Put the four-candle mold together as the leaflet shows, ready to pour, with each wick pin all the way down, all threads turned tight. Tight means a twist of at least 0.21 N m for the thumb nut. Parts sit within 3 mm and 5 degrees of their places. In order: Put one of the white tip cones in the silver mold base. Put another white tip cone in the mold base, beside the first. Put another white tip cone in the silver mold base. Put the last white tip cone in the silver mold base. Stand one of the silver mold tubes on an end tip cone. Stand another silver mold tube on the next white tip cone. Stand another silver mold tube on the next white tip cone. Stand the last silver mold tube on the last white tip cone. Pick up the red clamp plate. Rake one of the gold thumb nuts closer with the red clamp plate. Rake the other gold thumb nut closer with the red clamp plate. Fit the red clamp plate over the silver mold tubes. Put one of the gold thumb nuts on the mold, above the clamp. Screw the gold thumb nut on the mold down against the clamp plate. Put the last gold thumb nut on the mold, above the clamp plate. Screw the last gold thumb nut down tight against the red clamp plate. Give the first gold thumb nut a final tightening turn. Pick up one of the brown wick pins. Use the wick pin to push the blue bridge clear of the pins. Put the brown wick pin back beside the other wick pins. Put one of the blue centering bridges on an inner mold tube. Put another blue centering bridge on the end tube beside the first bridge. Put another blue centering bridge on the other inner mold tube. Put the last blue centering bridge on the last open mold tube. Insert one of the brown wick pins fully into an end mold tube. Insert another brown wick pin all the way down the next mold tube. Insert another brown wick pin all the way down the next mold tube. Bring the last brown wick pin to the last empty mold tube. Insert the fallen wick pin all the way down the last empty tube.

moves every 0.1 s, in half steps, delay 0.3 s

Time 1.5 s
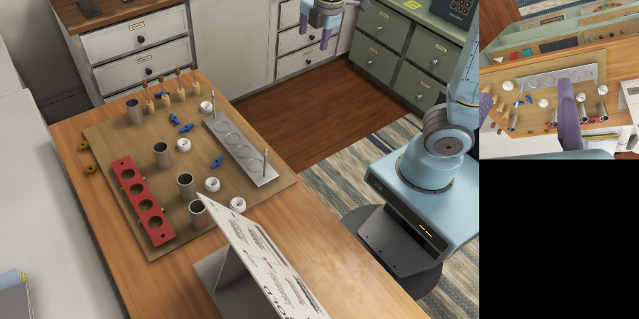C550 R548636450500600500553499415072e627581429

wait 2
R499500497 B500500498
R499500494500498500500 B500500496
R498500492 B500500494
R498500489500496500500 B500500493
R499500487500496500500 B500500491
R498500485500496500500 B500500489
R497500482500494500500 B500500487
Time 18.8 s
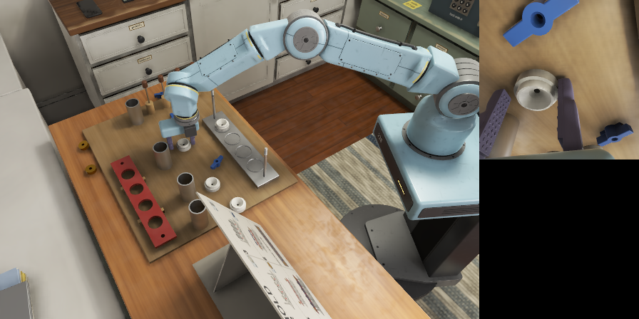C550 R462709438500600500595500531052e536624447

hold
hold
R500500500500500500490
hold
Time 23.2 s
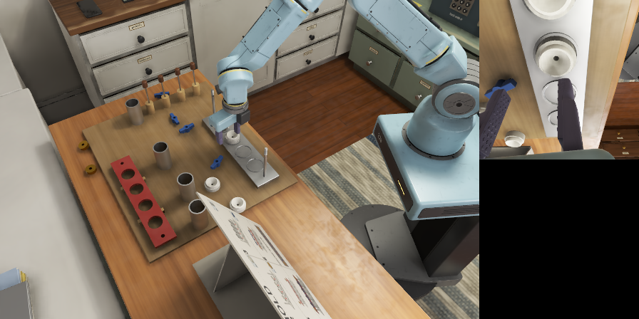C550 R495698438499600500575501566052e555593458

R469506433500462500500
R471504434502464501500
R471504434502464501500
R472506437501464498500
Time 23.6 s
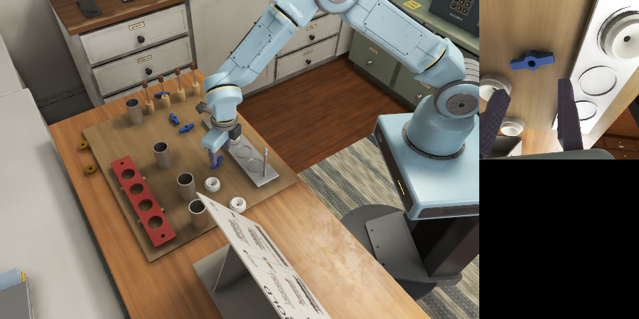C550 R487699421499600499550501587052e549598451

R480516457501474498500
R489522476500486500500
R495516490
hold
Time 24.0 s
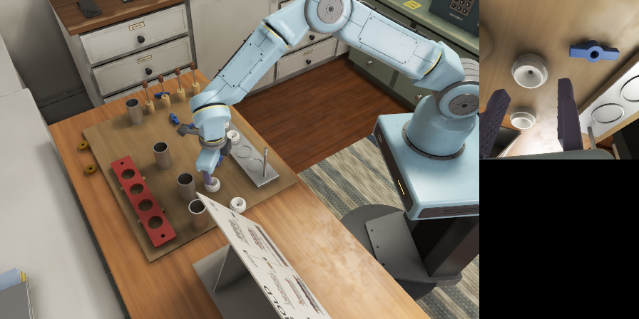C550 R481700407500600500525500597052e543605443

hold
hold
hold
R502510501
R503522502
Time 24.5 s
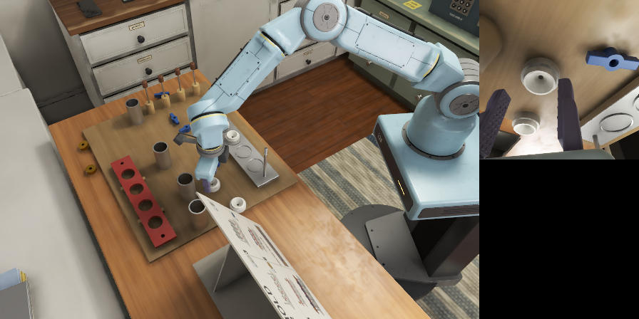C550 R480703405500600500521500598052e541609440

R502528501
R499524497
R499514497
hold
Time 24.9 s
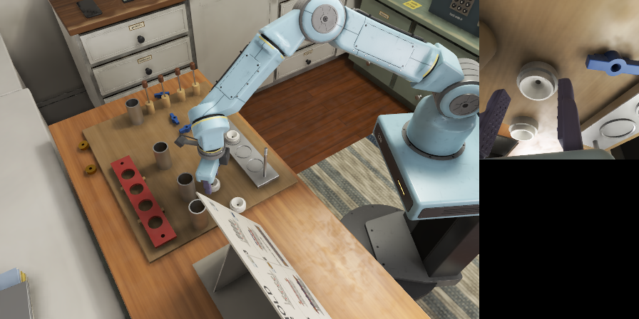C550 R481706406500600500521500598052e541610441

hold
R500500500500500500481
hold
hold
hold
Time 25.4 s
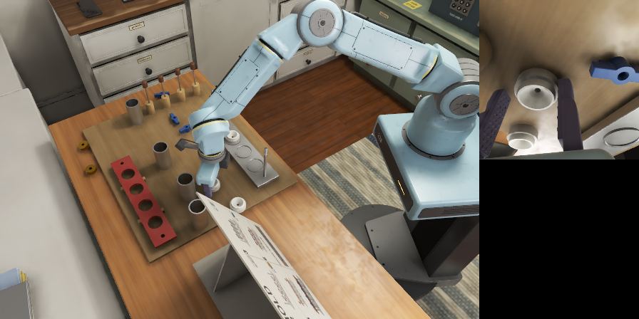C550 R481709405500600500521500598052e540612440

hold
hold
hold
R499500502500500500490
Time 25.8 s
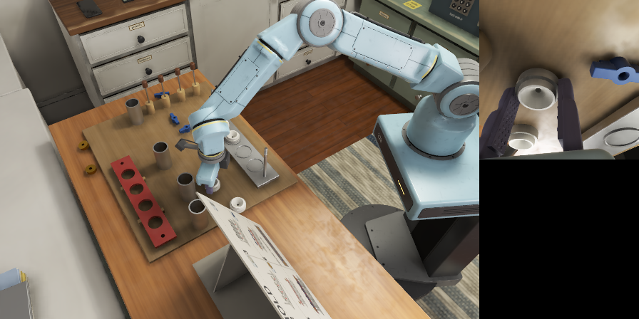C550 R481709405500600500521500598040e540612440

hold
R500500500
hold
hold
hold
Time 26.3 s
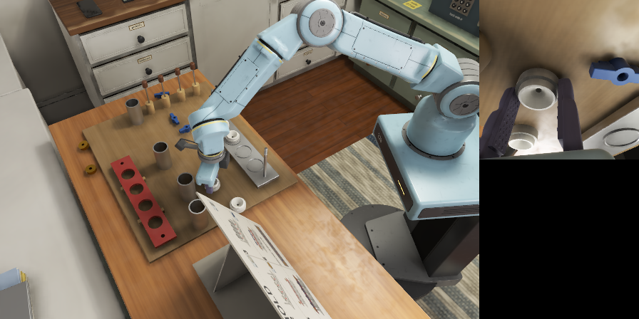C550 R481709406500600500521500598040e540612440

R500484500
R504470505
R527470532500508500500
R549480560500518500500
R562482578498522499500
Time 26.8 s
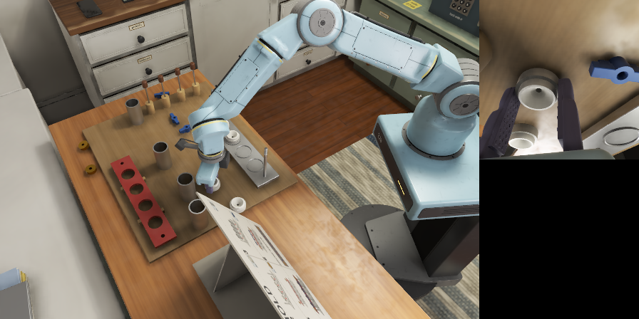C550 R481707405500600500521500598040e540611440

R567486581498522499500
R566490578500522500500
R560492569500520500500
R541504547498514499500
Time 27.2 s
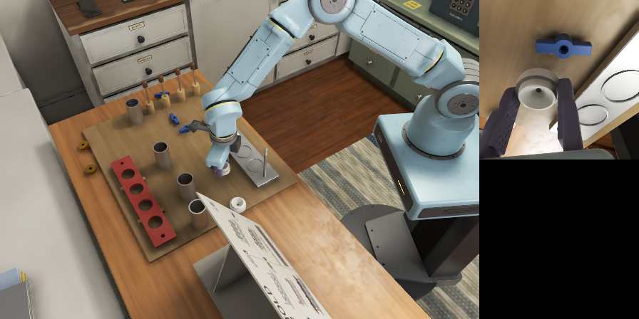C550 R490702417500600500531500595040e547601448

R522516526
R506514509501502498500
hold
R500500500
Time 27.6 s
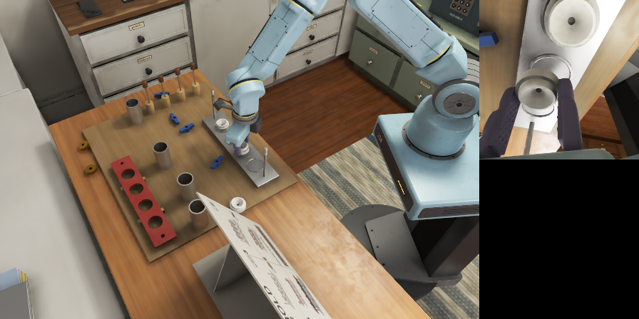C550 R502701431500600499545501589040e555592457

hold
R500502500
R500506500
R498510499502500501500
R500512500
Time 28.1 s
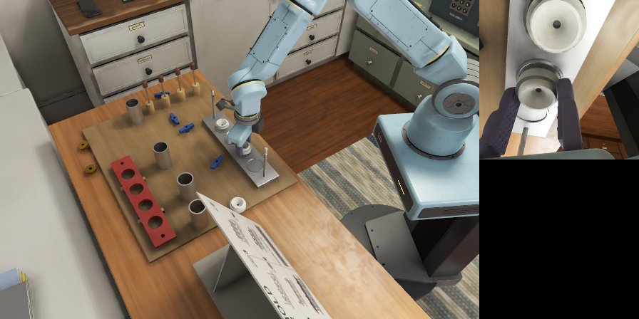C550 R503703433500600499545500589040e555593458

R500512500500500500510
R501508503500500500509
hold
hold
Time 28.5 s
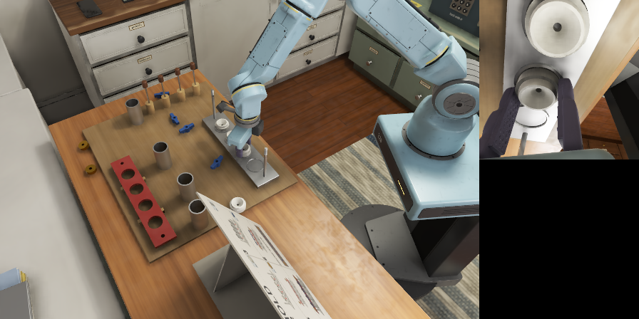C550 R503705433500600500546500589040e554593457

R500500500
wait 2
R502496501
R502490501
R502470501
R499454494500500500503
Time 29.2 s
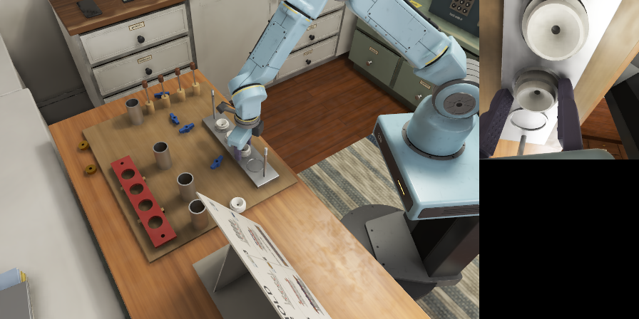C550 R503706433500600500546500589049e553594457

R495456466499494502500
R492472435500488500500
R489490410500486500500
R488506400500484500500
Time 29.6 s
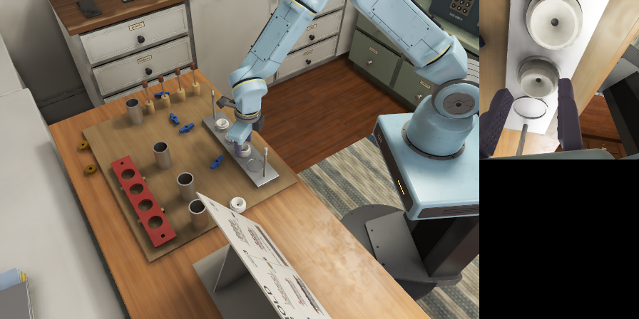C550 R503699433500600500546500589051e556590457

R486514396500482500500
R485514398500482500500
R486514399500482500500
R490514408500484500500
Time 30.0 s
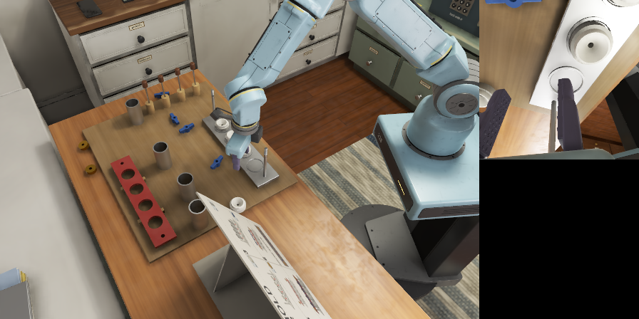C550 R501697415500600500536500593052e554591448

R493520436500490500500
R497524472500496500500
R498516492
R499506497
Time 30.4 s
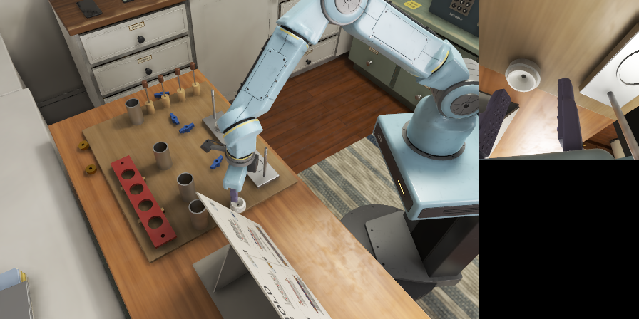C550 R499699395500600500525500597052e548597435

hold
hold
hold
R502510501
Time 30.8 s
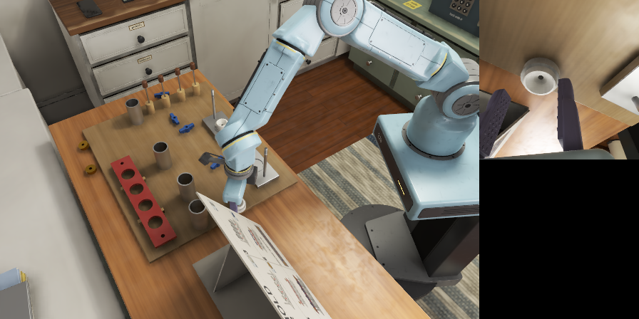C550 R498703389500600500522500598052e546600432

R501522503
R500526500500498500500
R501522498
R501514498
hold
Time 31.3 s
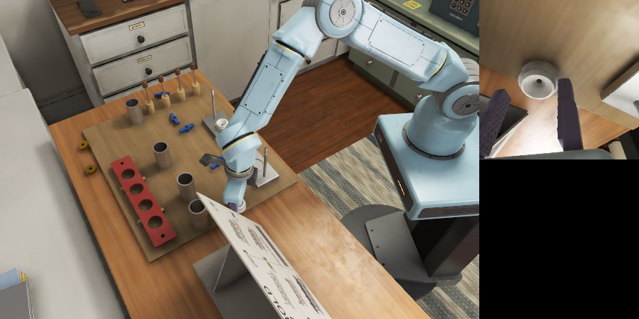C550 R498705389500600500522500598052e545601432

hold
R500500500500500500481
hold
hold
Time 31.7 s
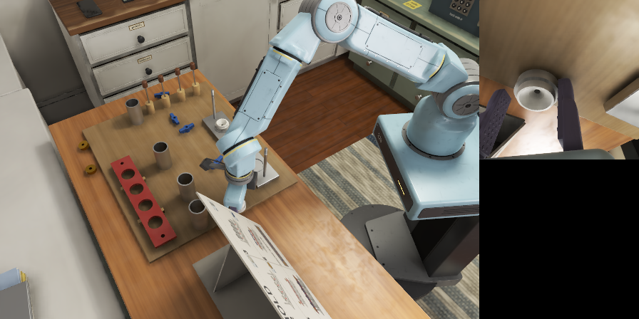C550 R498709389500600500521500598052e544603431

hold
hold
hold
hold
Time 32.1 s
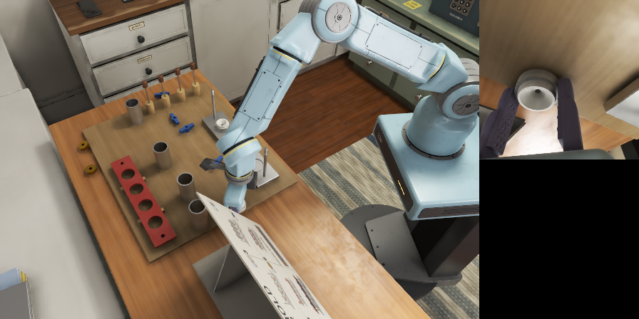C550 R498709389500600500521500598041e544603431

R500500500500500500490
hold
hold
hold
hold
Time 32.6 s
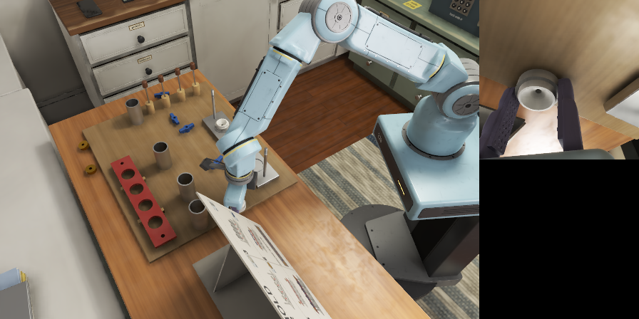C550 R498709389500600500521500598040e544603431

R500484500
R501464503500502500500
R508442517500506500500
R517432537500508500500
R527442565498514499500
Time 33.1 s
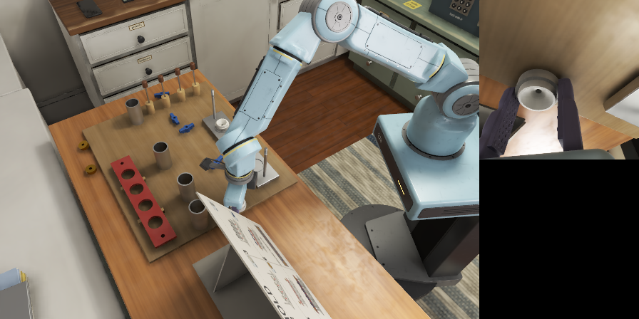C550 R498708389500600500521500598040e545602431

R538466586498522499500
R538478596500524500500
R540486594500522500500
R533518575498518499500
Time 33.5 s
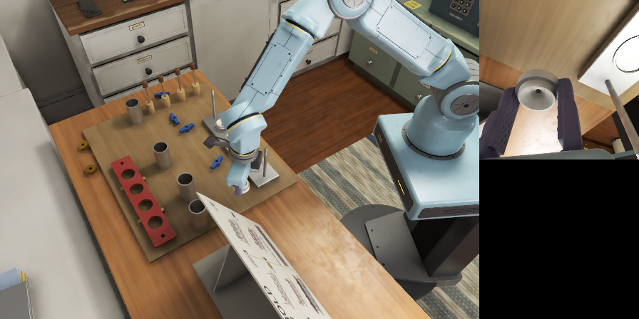C550 R502695397500600500528500596040e552592438

R523552553499514497500
R510558525
R502542508
R500522500
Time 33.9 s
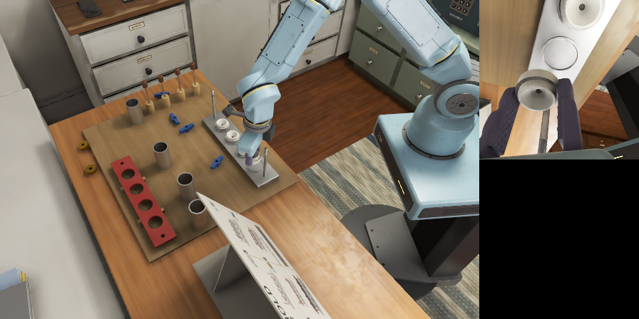C550 R509692415499600499542501591040e559584449

hold
R500500500
hold
hold
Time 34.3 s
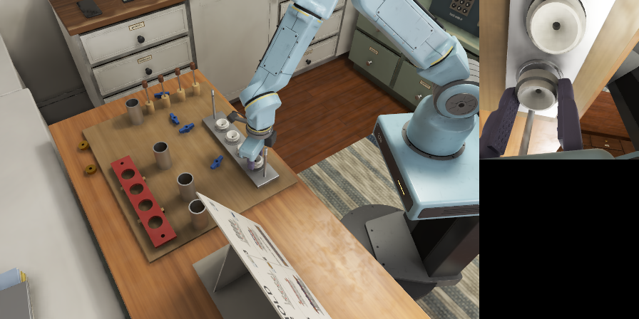C550 R511703420501600499546500589040e556589450

hold
R501506498501502503500
R501510498
R500512500502500501500
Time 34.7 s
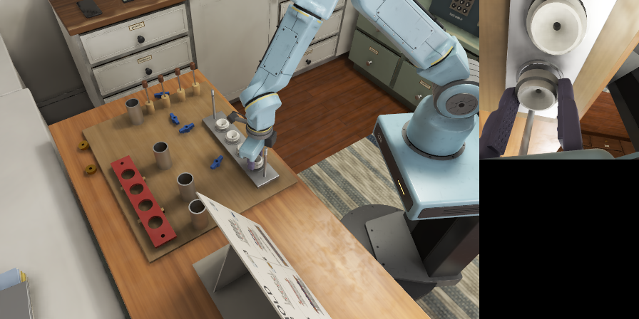C550 R511703420500600499545500589040e556589450

R501512503502500501510
R502506501500500500509
hold
R500500500
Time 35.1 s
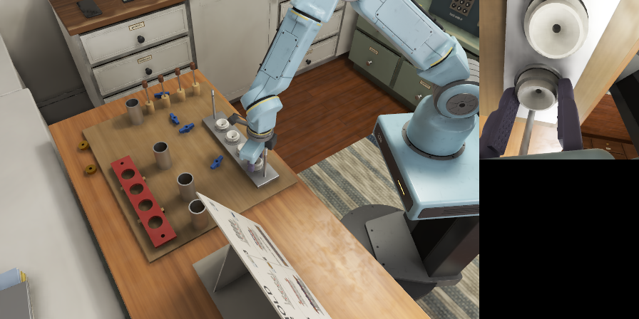C550 R511705420499600500546500589040e555590448

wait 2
R500496500
R501490503
R501470503
R498452496502500501503
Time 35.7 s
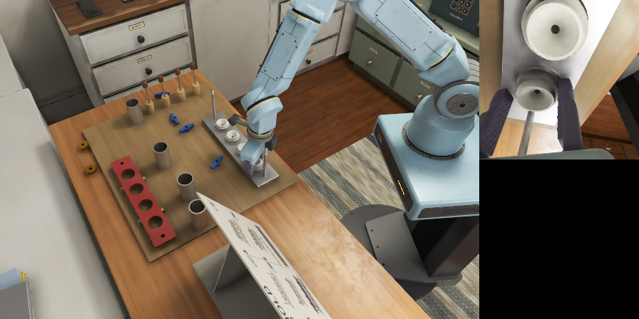C550 R511706420499600500546500589049e555590448

R480446475504500505500
R459454450505500510500
R441466429507500514500
R434476422509500515500
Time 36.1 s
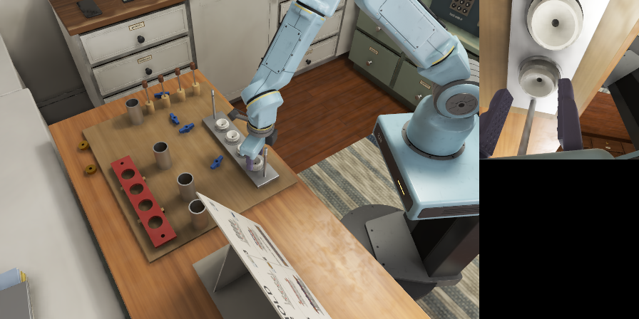C550 R511701420499600500546500589050e558586449

R432484421509500515500
R432484421508500517500
R431484418508500517500
R431482418508500517500
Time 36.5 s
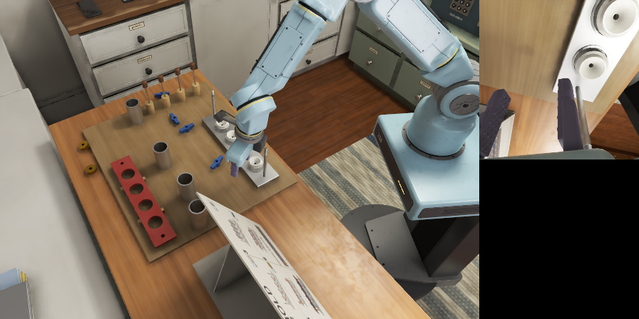C550 R499691406489599506546500589052e557586437

R434484422508500517500
R441486429507498514500
R459502450505498510500
R479516477503500507500
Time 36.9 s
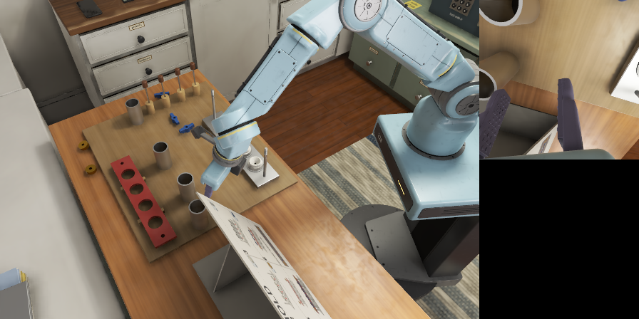C550 R485688388477597512546500589052e552592421

R491514492
hold
hold
hold
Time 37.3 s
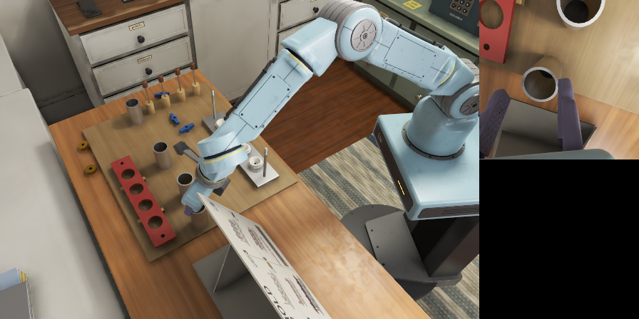C550 R476688377470594516546500589052e550599411

R502508504
R504518505
R502528504
R500532500e487518501
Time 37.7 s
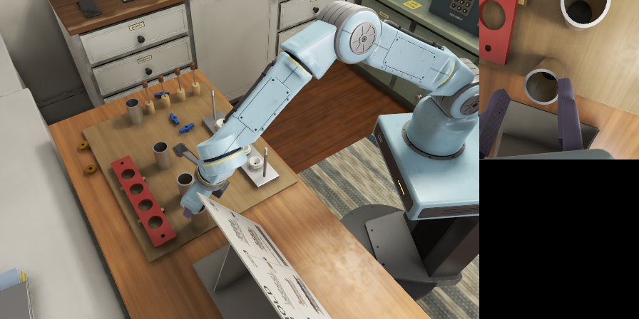C550 R475688377469594515546500589052e549600410

R499528497
R498520499
R499510497
hold
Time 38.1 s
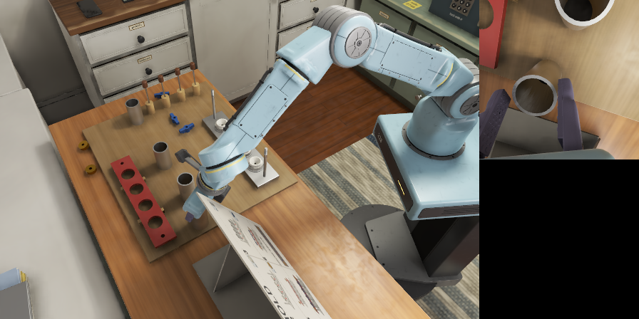C550 R476695377470594516546500589052e548602410

hold
R500500500500500500480
hold
hold
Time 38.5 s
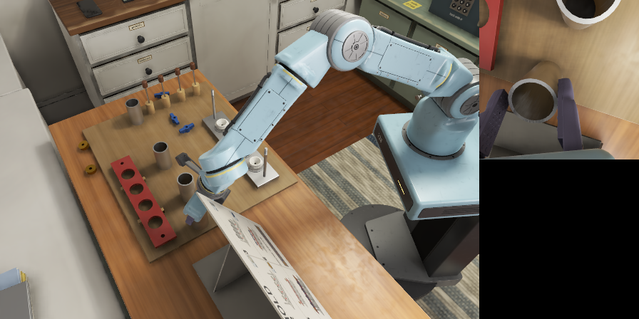C550 R476696377469594516546500589052e547604410

hold
hold
hold
hold
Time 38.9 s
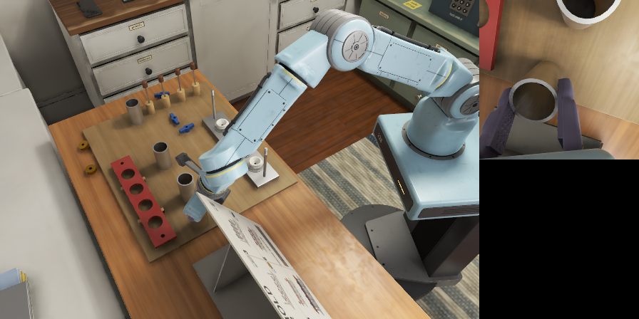C550 R476697377469594516546500589041e547604410

hold
R499484502
R503470507
R524468529
R547474556
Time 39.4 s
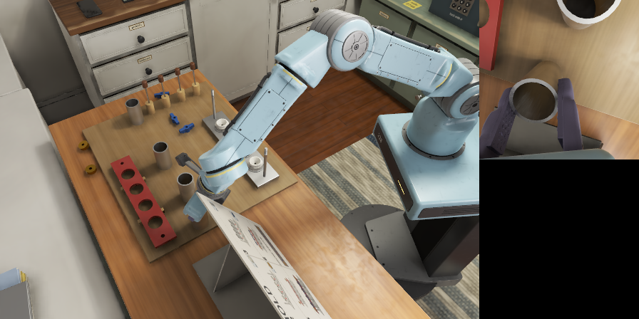C550 R476696377470594516546500589041e547604410

R560478574
R565484577
R565486580
R565484580
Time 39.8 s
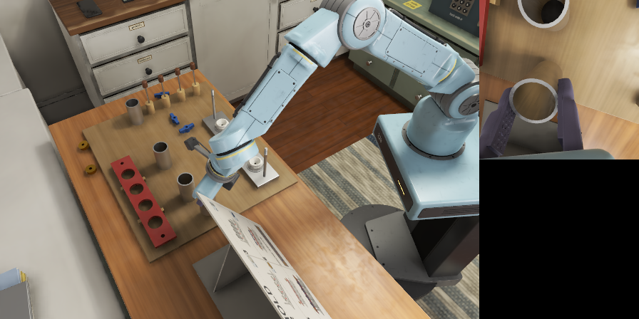C550 R482690385469594515546500589041e551595415

R564486579
R565486580
R563486576
R557488570
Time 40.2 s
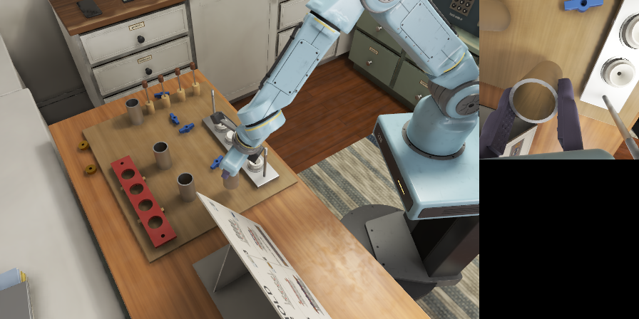C550 R494687401469594515546501589041e561582424

R537502545
R518516524
R506516509
hold
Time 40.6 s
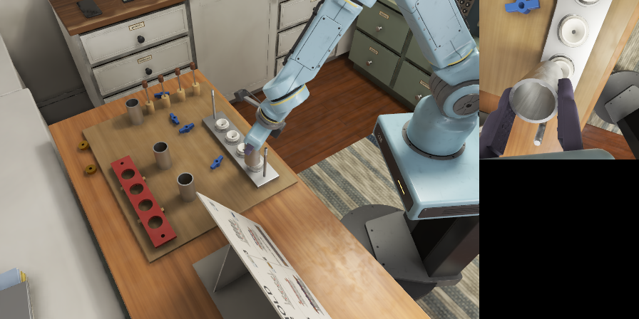C550 R509684419469594515546501589041e571572432

hold
hold
R498506499
R497510498501500498500
R497512498
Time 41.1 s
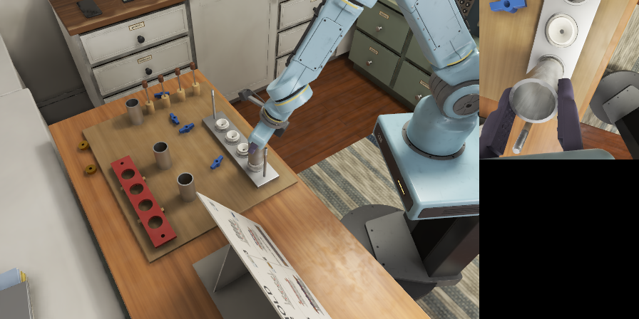C550 R510686421469594516546500589041e571572432

R500512500
R502512501
R502512501500500500510
R500506500500500500508
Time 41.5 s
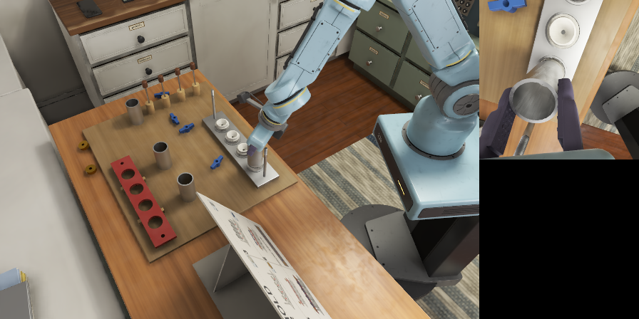C550 R510688420470594516546499589041e570573431

R500504500
hold
hold
hold
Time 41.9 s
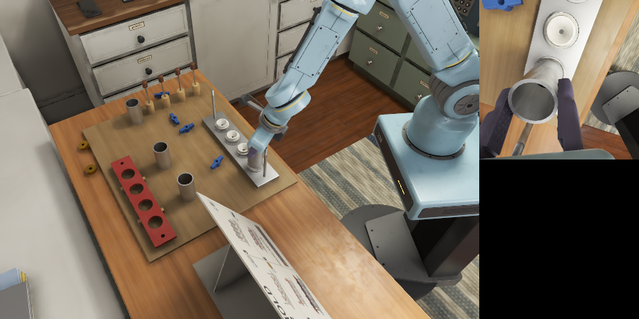C550 R510690421470594516546499589048e569574430

R501496503
R502488504
R501466503
R498444499500500500503
R492420495502502501500
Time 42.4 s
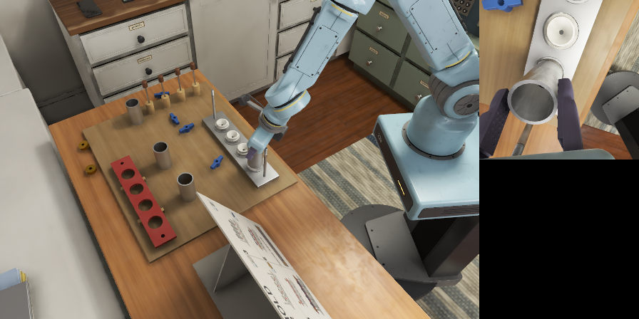C550 R510690421470594516546499589049e569574430

R479414489500504500500
R449452472500508500500
R421498457500514500500
R407528448500516500500
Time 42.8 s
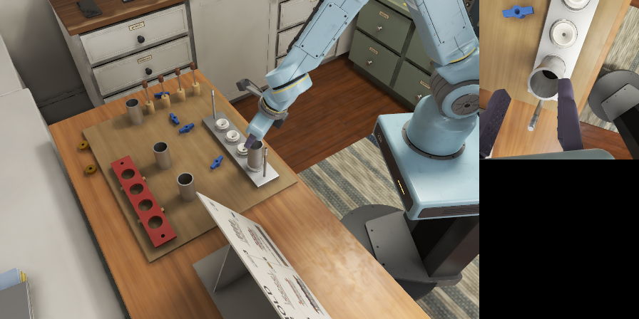C550 R509676420470594517547499588052e576569434

R408534451500516500500
R410536452499514502500
R409538449499514502500
R411536450500516500500
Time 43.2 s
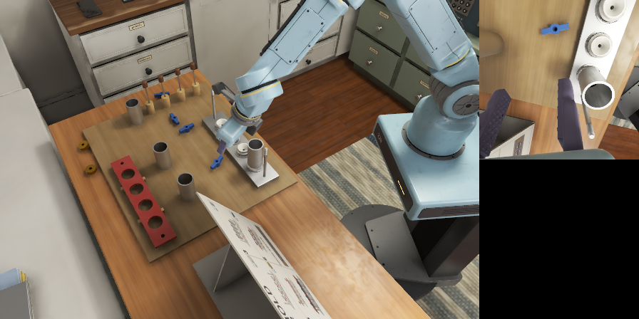C550 R492675411472594519556499583052e567575431

R418534454502514501500
R442536468501508503500
R472534484501504503500
R490518496
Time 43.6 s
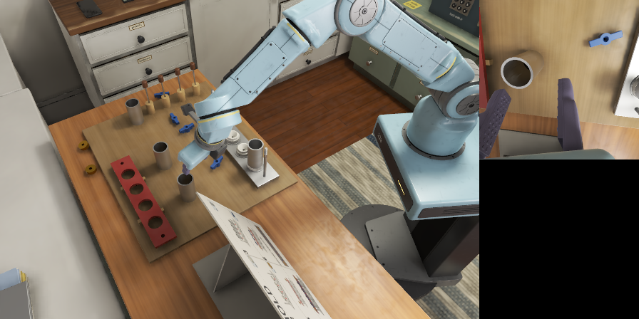C550 R473683400475594522565500576052e552592422

hold
hold
hold
R501510503
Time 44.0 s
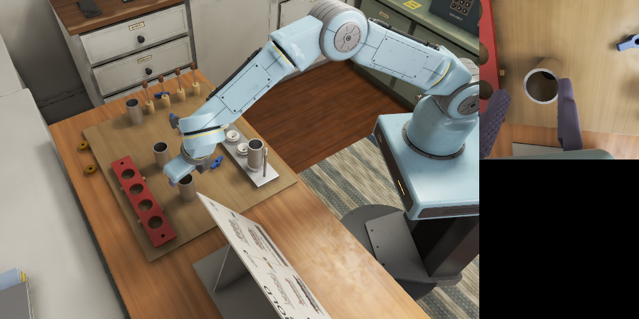C550 R467688396475594523567500574052e546603417

R502520504
R502528504
R500530500
R499528497
R498520496
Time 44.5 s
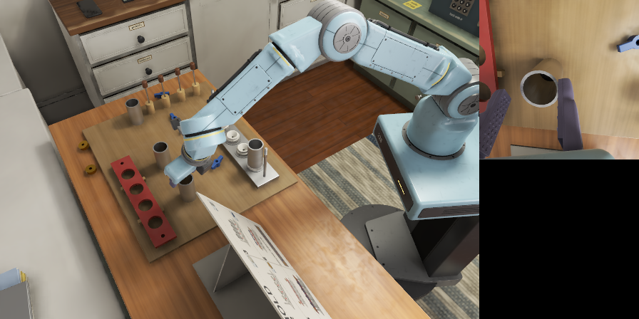C550 R467690397475594523567500574052e545603417

R498510499
hold
hold
R500500500498500499481
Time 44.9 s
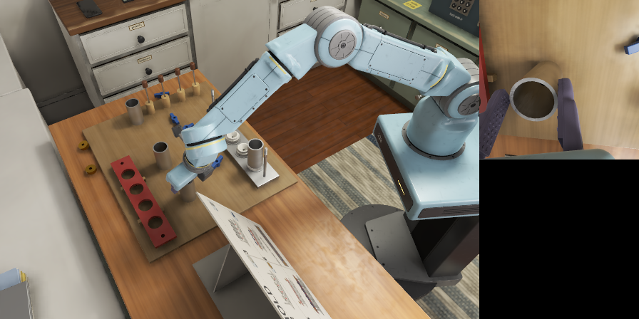C550 R467696397474594523567500574052e544606417

hold
hold
hold
hold
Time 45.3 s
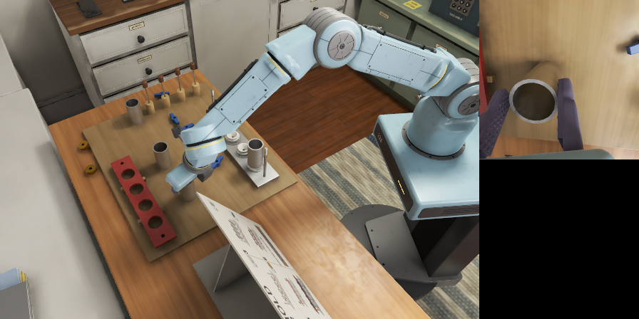C550 R467697397475594523567500574047e544607417

hold
R500500500500500500490
hold
hold
